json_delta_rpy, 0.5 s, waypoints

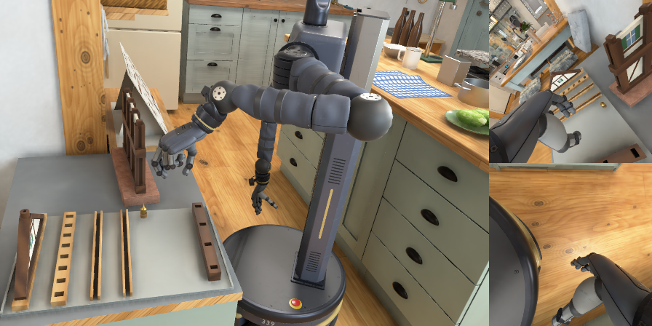R 121 -310 288, -65 17 -74, 69 -29 -66, 96, tips 15 -12 123, 21 106 124, 4 106 125, -13 107 122, -28 104 102. L 290 490 889, -1 0 -100, -87 -50 1, 35, tips 14 -22 124, 24 -72 125, 7 -72 125, -10 -41 66, -21 -39 60. Base. Camera -10 1325 1413, 14 -87 -48, -97 -22 12

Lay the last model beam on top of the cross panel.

{"right": {"position": {"x": -0.2, "y": 0.3, "z": 0.0}}, "left": {"position": {"x": -84.2, "y": 10.8, "z": -81.5}, "rotation": {"roll": 0.0, "pitch": 0.0, "yaw": -2.0}, "thumb": {"thumb_x": 0.1, "thumb_y": -0.3, "thumb_z": 0.0}, "index": {"index_x": 0.0, "index_y": 0.4, "index_z": 0.0}, "middle": {"middle_x": 0.0, "middle_y": 0.4, "middle_z": 0.0}, "little": {"little_x": 0.2, "little_y": 0.0, "little_z": 0.1}}}
